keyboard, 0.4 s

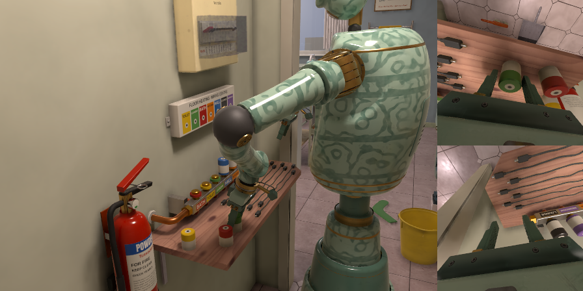R 262 463 1561, -30 94 16, -46 0 -89, 52. L 28 581 1033, -28 95 15, -46 0 -89, 52. Base. Camera 615, -1 31 95, 100 4 0

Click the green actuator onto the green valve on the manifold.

L> x51
